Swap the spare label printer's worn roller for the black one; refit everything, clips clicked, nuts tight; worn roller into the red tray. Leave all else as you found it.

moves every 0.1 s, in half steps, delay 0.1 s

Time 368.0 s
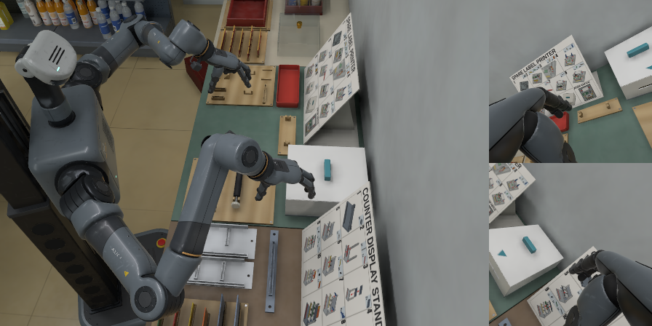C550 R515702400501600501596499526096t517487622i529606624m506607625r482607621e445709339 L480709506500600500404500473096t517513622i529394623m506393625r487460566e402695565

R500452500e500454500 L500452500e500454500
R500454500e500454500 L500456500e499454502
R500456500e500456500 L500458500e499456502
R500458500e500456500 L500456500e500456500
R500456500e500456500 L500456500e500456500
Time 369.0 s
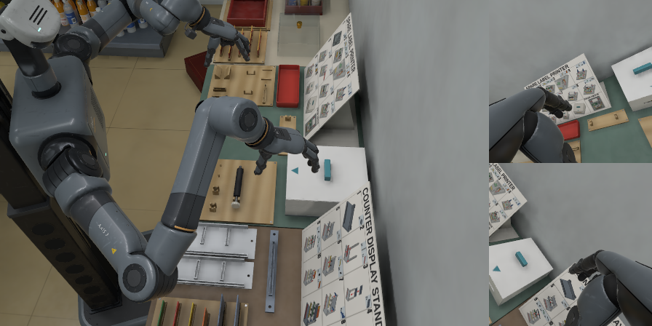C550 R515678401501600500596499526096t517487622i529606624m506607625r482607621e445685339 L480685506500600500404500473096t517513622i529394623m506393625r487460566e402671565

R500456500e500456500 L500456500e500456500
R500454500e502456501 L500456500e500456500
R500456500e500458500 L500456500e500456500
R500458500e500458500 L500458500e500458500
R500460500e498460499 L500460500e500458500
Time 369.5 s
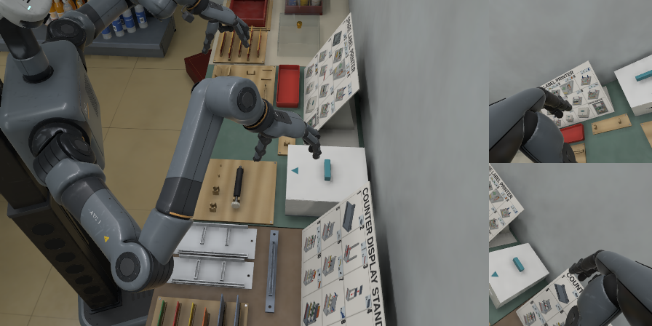C550 R515666401501600500596499526096t517487622i529606624m506607625r482607621e445673339 L480673506500600500404500473096t517513622i529394623m506393625r487460566e402659565

R500462500e498460499 L500462500e499460502
R500466500e497462498 L500466500e497462501
R500474500e497470498 L500474500e496468502
R500484500e498482499 L500484500e497480501
hold
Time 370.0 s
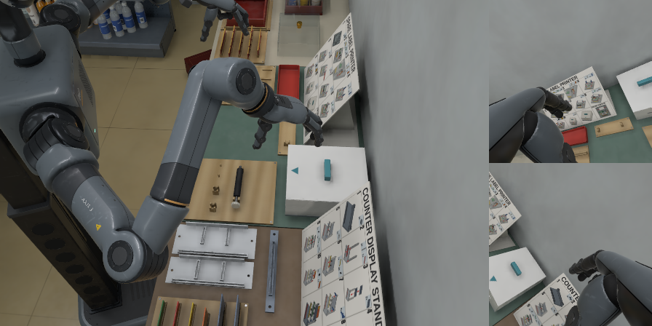C550 R515657400501600500596499526096t517487622i529606624m506607625r482607621e445665338 L480664506500600499404500473096t517513622i529394623m506393625r487460566e401650566

hold
R500500500 L500500500
B500500504
B500500513
B500500526
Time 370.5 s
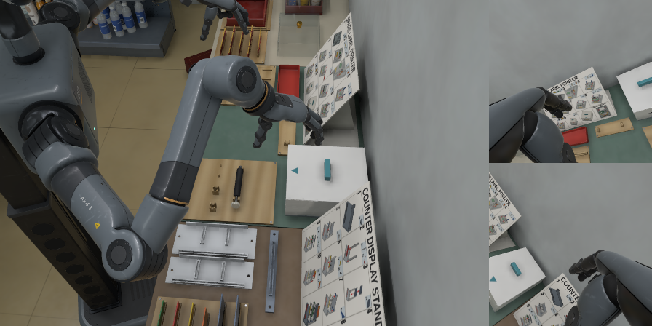C550 R515657401501600501596499527096t517487622i529606624m506607625r482607621e446665339 L480664506500600500404500472096t517513622i529394623m506393625r487460566e400650566

R499498504 L498498503 B500500538
R500498507 L498500506 B500500548
L498500506 B500500556
B500500563
L497498501 B500500569
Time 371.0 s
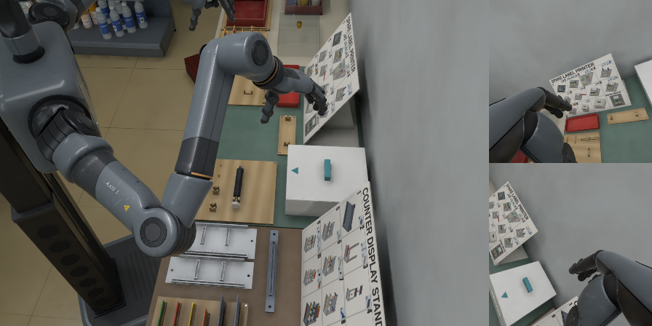C550 R520657427500600501591499542096t517487622i529606624m506607625r482607621e463665356 L467664525500600500410500457096t517513622i529394623m506393625r487460566e376650571

R499498502 B500500575
B500500579
B500500581
L499500502 B500500581
B500500579
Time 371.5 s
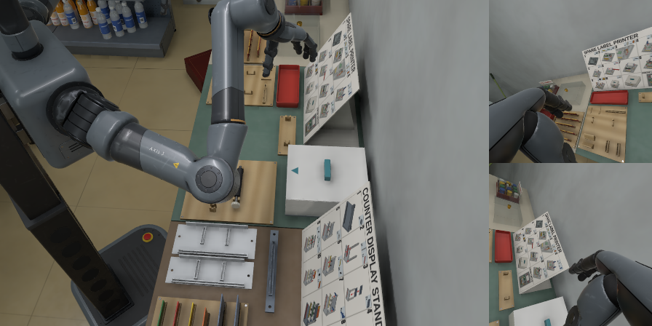C550 R517657472500600501575499566096t517487622i529606624m506607625r482607621e483664388 L439664551500600500425500433096t517513622i529394623m506393625r487460566e338650569

B500500576
R499500497 B500500571
B500500564
B500500556
B500500547
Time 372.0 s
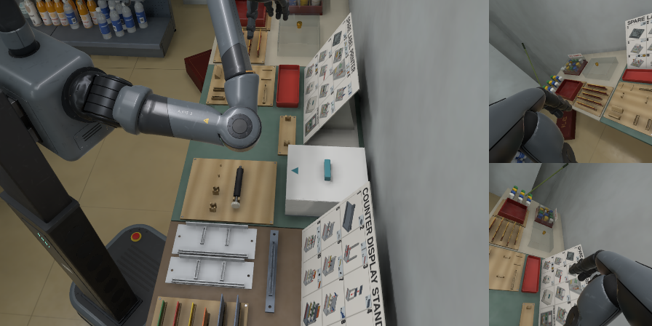C550 R504657511500600501555499583096t517487622i529606623m506607625r482607621e493665420 L408664567500600500446500416096t517513622i529394623m506393625r487460566e307650558

R502500497 B500500537
L502498497 B500500526
R502500497 B500500515
R503500495 L504500498 B502500504
R502500497 B510500499
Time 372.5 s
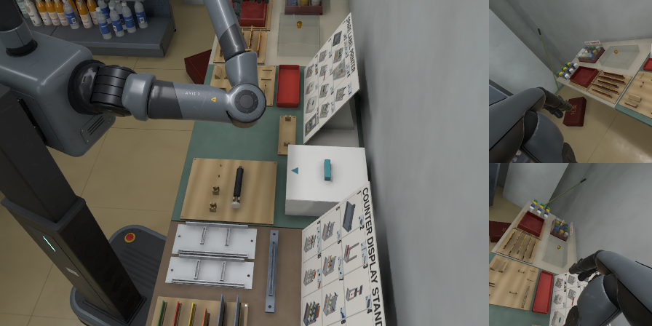C550 R495657525500600501546499589096t517487622i529606623m506607625r482607621e494665431 L394664571501600500455500411096t517513622i529394623m506393625r487460566e297650553

B524500498
B538500500
L507506515 B548500500
B555500500
B559500500
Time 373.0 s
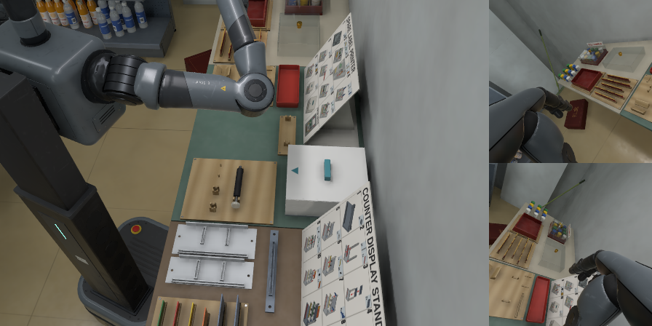C550 R504657540500600501546499589096t517487622i529606624m506607625r482607621e504665449 L403664586501600500455500411096t517513622i529394623m506393625r487460566e307650572

B559500500
B556500500
B548500500
B538500500
B525500500
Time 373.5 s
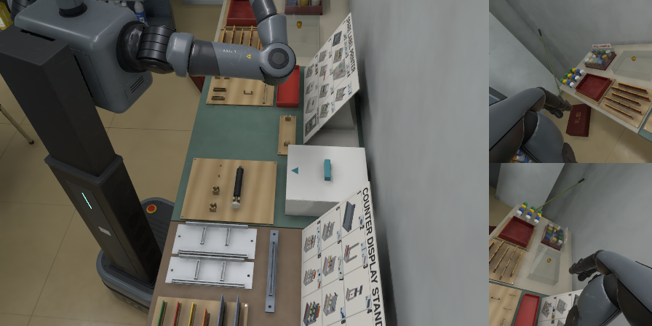C550 R518657567500600500546500589096t517487622i529606623m506607625r482607621e516665474 L417664613500600499455500411096t517513622i529394623m506393625r487460566e320650596

B512500500
B502500498
B499500493
B499500486
B500500479
